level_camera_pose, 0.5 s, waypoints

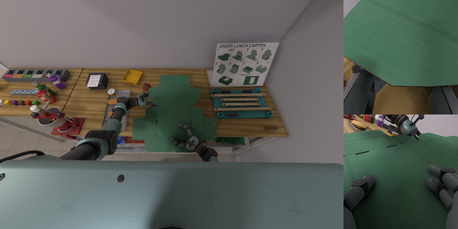R 33 735 265, -78 6 63, 55 -43 72, 79, tips 0 -49 145, 12 47 146, -12 48 147. L -114 715 519, 77 40 50, 45 23 -87, 0, tips 0 5 145, 12 -4 146, -12 -4 146. Base. Head 1 62. Camera 760, 0 88 47, 100 0 0
R508684316422506563555457572079t500500500i500500500m500500500 L471679380577540550545523413000t500500500i500500500m500500500 B500500500 E500500

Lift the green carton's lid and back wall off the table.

R508686318423524559555478581082t500498500m500500499 L472678380577540549541526413000t500491496i500508497m500507497
